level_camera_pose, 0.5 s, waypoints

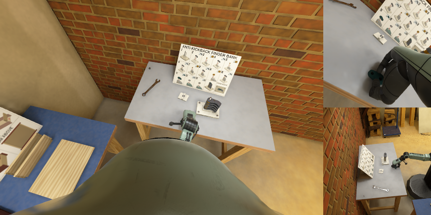R 160 868 425, 1 100 3, 28 -3 96, 10, tips 22 35 129, 24 76 131, 8 53 82, -13 49 73. Base. Camera 1709, 0 85 53, 100 0 0
R540717356501600503528497596010t500500500i500500500m500500500r500500500 B500500500

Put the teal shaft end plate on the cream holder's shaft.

R540714356501600504532496595000t501509496i502490495m500501494r500502495
